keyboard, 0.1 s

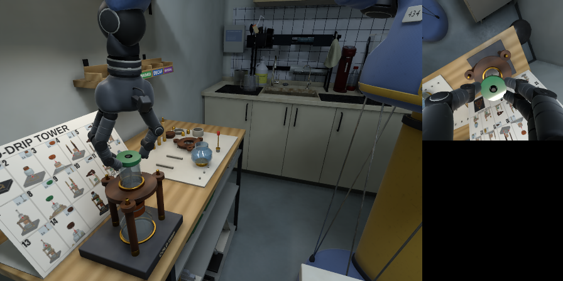R -180 234 449, -11 99 6, -78 -5 -63, 43, tips 0 -34 176, 15 32 178, -15 32 178. Base. Camera 492, 0 40 91, 100 -1 0

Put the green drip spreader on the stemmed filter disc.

> a1 f1 k1 l2 x15
